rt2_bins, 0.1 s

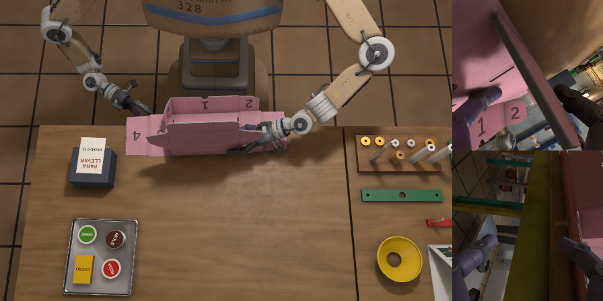R 298 -222 728, 52 85 -8, -1 10 99, 69, tips 0 -44 146, 0 42 146. L 424 68 832, 12 -86 -49, 87 -14 46, 60, tips 0 39 146, 0 -38 147. Base. Camera 860 47 2103, -31 0 -95, -1 100 0

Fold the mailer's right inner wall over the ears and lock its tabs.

0 131 130 128 129 129 128 115 128 128 128 128 128 128 128 128 128 128 128 128 96 128 128 128 128 128 128 128 128 128
